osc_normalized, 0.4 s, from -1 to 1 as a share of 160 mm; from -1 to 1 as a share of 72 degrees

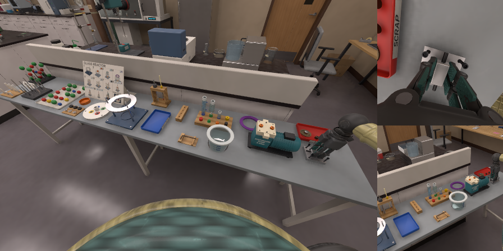R 550 -729 35, 0 0 -100, -94 33 0, 28. Base. Head 0 46. Camera 131 -24 694, 70 1 -72, 0 -100 -2

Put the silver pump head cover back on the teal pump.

[0.000, -0.001, 0.354, 0.000, 0.000, 0.000, 0.74, 0.000, 0.000, 0.000, 0.000, 0.000]
